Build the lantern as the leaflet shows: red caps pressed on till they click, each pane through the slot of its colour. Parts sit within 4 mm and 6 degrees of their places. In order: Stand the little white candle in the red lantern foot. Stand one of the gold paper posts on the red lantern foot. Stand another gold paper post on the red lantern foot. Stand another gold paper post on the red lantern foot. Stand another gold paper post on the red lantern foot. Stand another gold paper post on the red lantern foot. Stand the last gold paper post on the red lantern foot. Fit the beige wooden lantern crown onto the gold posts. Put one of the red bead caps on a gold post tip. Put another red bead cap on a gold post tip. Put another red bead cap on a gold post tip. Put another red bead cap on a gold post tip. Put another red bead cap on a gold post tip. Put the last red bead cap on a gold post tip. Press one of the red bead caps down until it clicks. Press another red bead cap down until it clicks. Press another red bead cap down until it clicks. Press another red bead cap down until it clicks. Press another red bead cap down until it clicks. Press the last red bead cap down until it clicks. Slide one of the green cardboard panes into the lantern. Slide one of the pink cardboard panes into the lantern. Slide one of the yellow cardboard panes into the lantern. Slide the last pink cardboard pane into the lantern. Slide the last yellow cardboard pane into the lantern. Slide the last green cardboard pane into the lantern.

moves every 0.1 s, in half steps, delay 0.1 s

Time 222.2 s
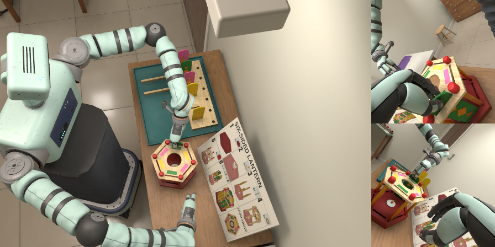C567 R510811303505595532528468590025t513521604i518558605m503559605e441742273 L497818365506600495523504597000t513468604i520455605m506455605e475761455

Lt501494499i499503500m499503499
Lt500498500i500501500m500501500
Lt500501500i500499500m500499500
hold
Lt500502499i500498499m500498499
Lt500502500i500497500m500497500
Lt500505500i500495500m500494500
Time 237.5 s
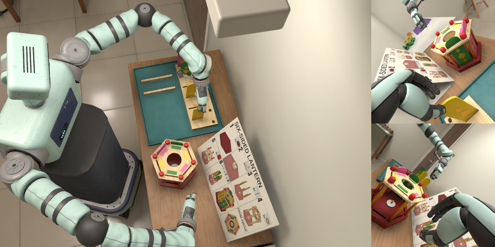C567 R510811303505595532528468590025t513521604i518558605m503559605e441742273 L521812405498600506476494597020t512477605i519444606m506444605e465755473

hold
hold
hold
L498512501
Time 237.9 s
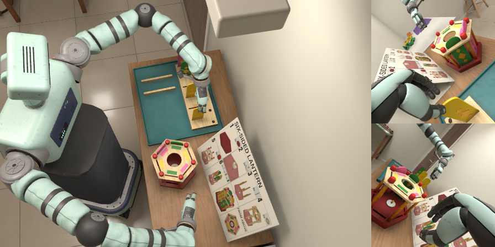C567 R510811303505595532528468590025t513521604i518558605m503559605e441742273 L522812404498600506476494597020t512477605i519444606m506444605e466755473

L497526502t500496500i501504500m500503500
L497530502t500494500i501506500m500505500
L497528502t500494500i500507500
L498514501t500494500i500507500m500505500
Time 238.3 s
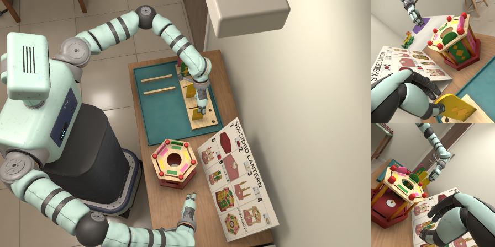C567 R510811303505595532528468590025t513521604i518558605m503559605e441742273 L521818405498600506476494597013t512473605i520449606m506447605e466757473

Lt500495500i500507499m500505500
Lt500495500i500507499m500505500
Lt500494500m500505500
Lt500499500i499501500m500505500
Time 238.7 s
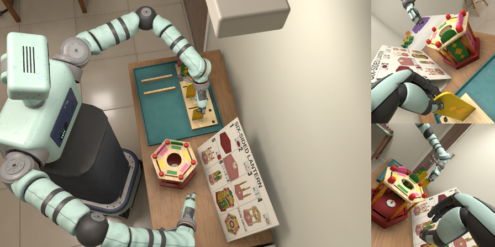C567 R510811303505595532528468590025t513521604i518558605m503559605e441742273 L522819405498600506476494597002t512469605i521455606m506453605e466758473

L497498499t501496498i499502499m500501499
Lt501491497i498505498m499502498
Lt501488496i499506498m499502498
hold
Lt501490497
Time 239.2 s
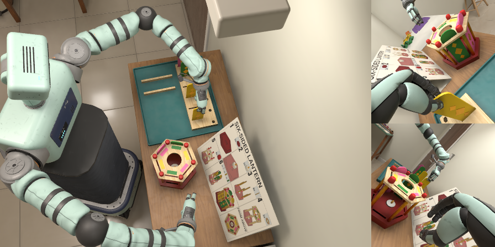C567 R510811303505595532528468590025t513521604i518558605m503559605e441742273 L522819405498600506476494597000t512467605i521455606m505454605e466758473

L497494499i498506498
L497480499
L499462498500498500500
L498444497500492500500
L498428494499484498500
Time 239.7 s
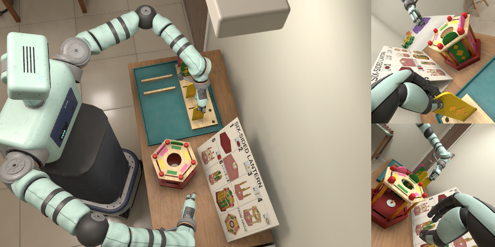C567 R510811303505595532528468590025t513521604i518558605m503559605e441742273 L522815405498600506475494597000t512467605i521455606m505454605e466757473

L499424491497474499500
L498428489497466499500
L497434485497464499500e496454498
L498438482497464499500
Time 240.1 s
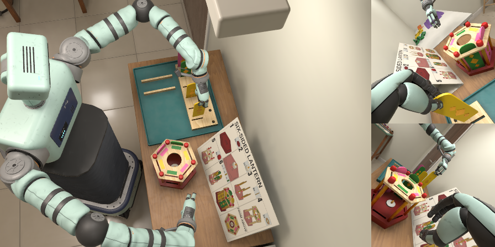C567 R510811303505595532528468590025t513521604i518558605m503559605e441742273 L522800403498600504457495590000t512467605i520456606m505454605e464748475

L497444481499462498500
L498450478499462498500
L497452476499464498500
L494456473497464499500
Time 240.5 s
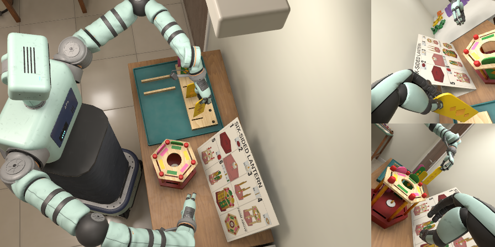C567 R510811303505595532528468590025t513521604i518558605m503559605e441742273 L522788399498600503434497575000t512467605i520456606m505454605e463739473

L494460468496462498500
L494464466498462497500
L492468462499462498500
L491470460499462498500
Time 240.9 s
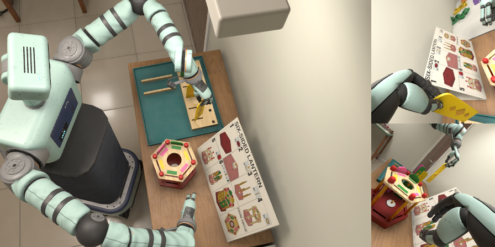C567 R510811303505595532528468590025t513521604i518558605m503559605e441742273 L521780392499600500415499553000t512467605i520456606m505454605e465733469

L489474457499464498500
L489480457500464496500
L486484456500462496500
L484486453499462498500
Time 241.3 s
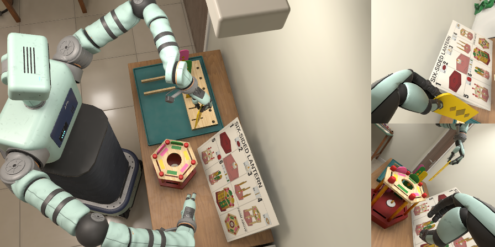C567 R510811303505595532528468590025t513521604i518558605m503559605e441742273 L520775383501600500404501527000t512467605i520456606m505454605e468726458

L485488450499462498500
L484492449501464497500
L481496448501464497500
L479498445500462496500
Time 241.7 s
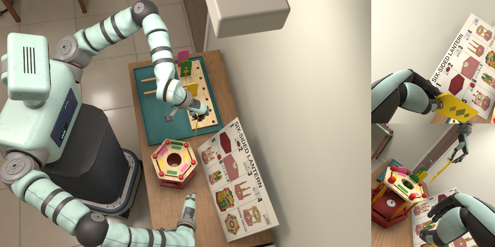C567 R510811303505595532528468590025t513521604i518558605m503559605e441742273 L517773372502600500400502499000t512467605i520456606m505454605e470720443

L477504439500464496500
L475510440499466498500
L479516452499474498500
L485518469499482498500
